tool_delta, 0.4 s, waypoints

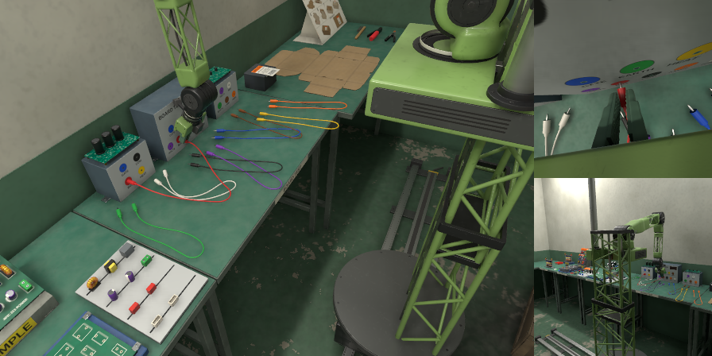R -345 740 1081, -43 87 24, 48 0 88, 12. Base. Camera 790, -3 65 76, 100 5 0

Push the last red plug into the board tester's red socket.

R514500507500500500488 B500500500
